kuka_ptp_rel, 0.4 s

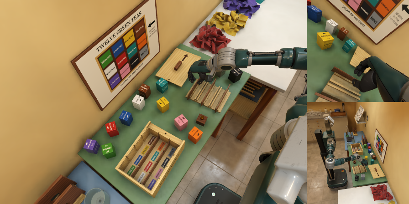R joints 94 94 -104 116 66 -47 32, 460 -394 72, 1 0 -100, 100 -1 1, 15, tips 15 32 124, 23 62 126, 6 61 125, -10 40 66, -22 39 60. Torso joints 625. Base. Camera 220 189 887, 36 -39 -85, -82 -57 -9

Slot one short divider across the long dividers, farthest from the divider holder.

PTP_REL {A1 -1.57, A2 -0.60, A3 -1.22, A4 -0.58, A5 -2.03, A6 2.38, A7 1.49}
